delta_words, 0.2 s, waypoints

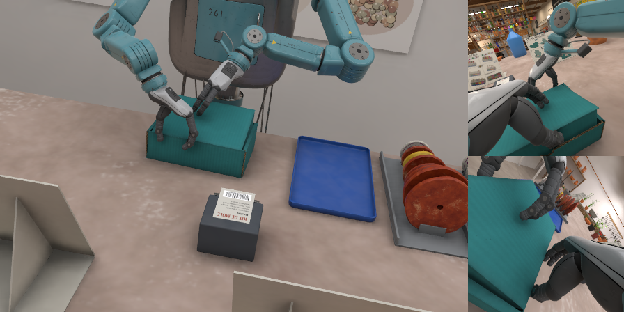R -73 670 1220, -4 99 -13, 96 0 -29, 56, tips 17 11 124, 21 82 125, 4 81 125. L -15 625 1354, -45 89 4, 20 6 98, 64, tips 15 -7 124, 21 -86 125, 4 -87 126. Base. Camera 747, 6 50 87, 99 -12 0

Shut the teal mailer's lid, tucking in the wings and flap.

R right 0 tipaway 0 close 1t502499500i500500500m500500500 L left 1 up 5 tipaway 9 tipright 3 open 1t500500500i500500500m499500500 B500500500
